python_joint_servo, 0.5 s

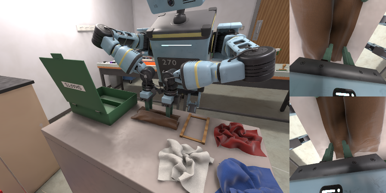R joints 130 18 -129 123 83 -54 13, 355 -85 15, 0 0 -100, 100 -1 0, 28. L joints 109 20 -107 117 76 -76 9, 362 41 14, 0 0 -100, -100 1 0, 31. Torso joints 415. Base. Camera 946 226 420, -78 -44 -44, -47 88 -5
right.servo_j([2.266, 0.308, -2.254, 2.141, 1.441, -0.938, 0.228])
right.gripper.move(0.028)
left.servo_j([1.909, 0.346, -1.863, 2.035, 1.322, -1.327, 0.156])
left.gripper.move(0.031)
torso.move(0.415)
base.move(0.000, 0.000, 0.000)

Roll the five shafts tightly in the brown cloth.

right.servo_j([2.254, 0.305, -2.259, 2.133, 1.429, -0.935, 0.231])
right.gripper.move(0.031)
left.servo_j([1.902, 0.345, -1.868, 2.028, 1.315, -1.323, 0.153])
